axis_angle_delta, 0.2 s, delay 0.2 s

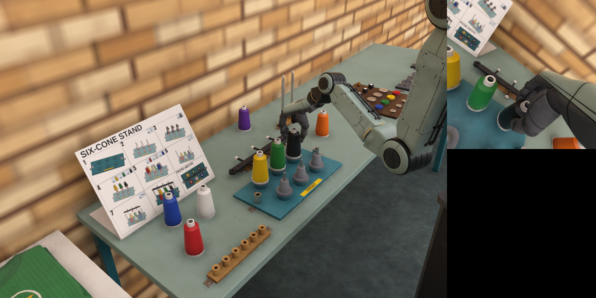R 583 82 945, 3 1 -100, 91 42 3, 40, tips 19 23 149, 31 81 150, 8 82 150, -14 52 68. Base. Camera -510 750 1667, 81 -29 -52, -37 -93 -7

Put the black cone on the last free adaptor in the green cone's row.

position: 0.0 0.0 2.0; gripper: 4.6; thumb: 0.0 -0.4 0.0; index: 0.0 0.4 0.0; middle: 0.0 0.4 0.0; ring: 0.0 -0.1 0.0
base: 0.0 0.0 0.0
